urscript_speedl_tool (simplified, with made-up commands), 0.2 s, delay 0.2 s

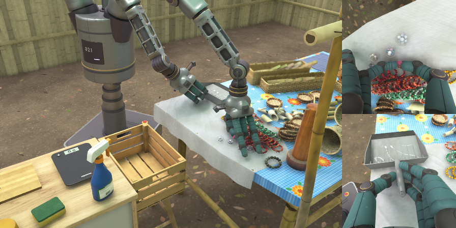R 170 866 1597, 62 70 35, 50 0 -87, 16, tips 0 -21 230, 37 12 234, 0 23 235, -37 3 231. L 327 913 1241, 5 99 -11, -31 12 94, 9, tips 0 21 207, 37 -153 216, 0 -17 210, -37 -153 216. Camera 1668, 1 53 85, 100 -1 0

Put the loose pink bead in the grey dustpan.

right: speedl(in_tool([0.000, 0.000, 0.000, 0.00, 0.00, 0.00]), a=5)
right: rq_move(254)
right: set_thumb([0.000, 0.000, 0.000])
right: set_index([0.000, 0.000, 0.000])
right: set_middle([0.000, 0.000, 0.000])
right: set_ring([0.000, 0.000, 0.000])
left: speedl(in_tool([-0.001, -0.012, -0.098, 0.00, 0.00, 0.00]), a=5)
left: rq_move(255)
left: set_thumb([0.000, -0.007, -0.001])
left: set_index([0.000, 0.013, 0.006])
left: set_middle([0.000, 0.007, 0.001])
left: set_ring([0.000, 0.013, 0.006])
